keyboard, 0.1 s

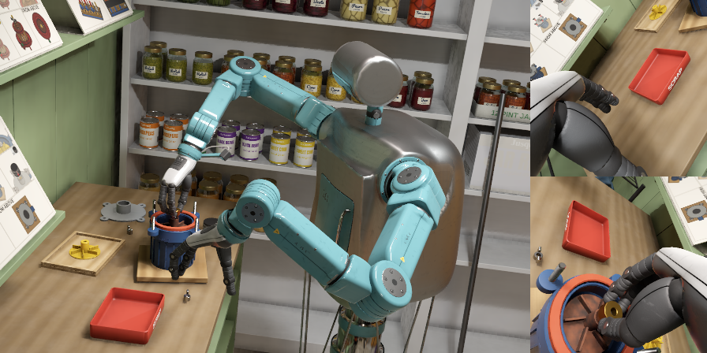R -163 732 1683, 0 100 1, -59 1 -81, 16, tips 15 30 124, 25 61 126, 6 61 125. L -53 671 1213, 0 100 0, 89 0 -45, 96, tips 15 12 123, 21 -106 124, 4 -106 125. Base. Camera 1760, 3 35 94, 100 -9 0

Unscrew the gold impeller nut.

R> q7 x15
